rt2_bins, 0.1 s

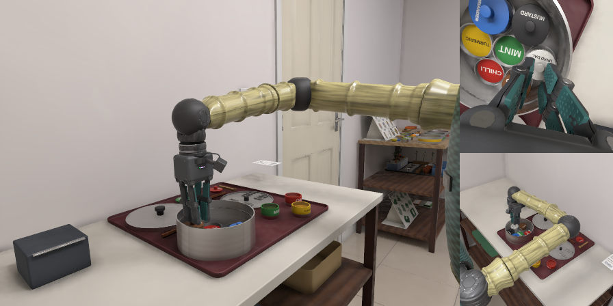R 707 83 96, 0 0 -100, 29 96 0, 18. Base. Camera 325 672 361, 43 -89 -17, -90 -43 -4

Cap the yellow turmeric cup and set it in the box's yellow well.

0 135 116 131 128 128 128 192 128 128 128
